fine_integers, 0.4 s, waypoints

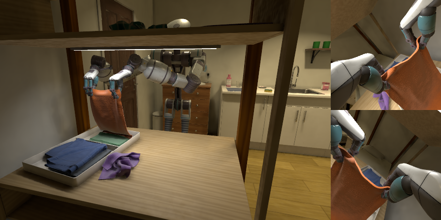R 801 -415 1158, 18 -2 -98, 98 6 18, 0, tips 23 50 154, 30 67 156, 8 60 155. L 820 -220 1156, 16 -2 -99, -90 40 -16, 0, tips 21 -48 154, 28 -66 155, 7 -62 155. Base. Camera 1846 365 1383, -93 -25 -27, -25 97 0
80107,-41520,115814,20506,21818,1652,0,2347,5010,15391,3024,6717,15558,757,5998,15451,81957,-22014,115595,-16502,25165,-1555,0,2107,-4806,15385,2768,-6607,15513,745,-6198,15511,0,0,0

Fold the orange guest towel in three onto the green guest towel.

81736,-41741,113344,20504,21818,1635,0,2565,8510,13783,2815,4284,14480,674,4931,14820,83625,-22134,113208,-16489,25147,-1592,0,2561,-8421,13740,2907,-4314,14433,650,-4920,14826,4,-5,1
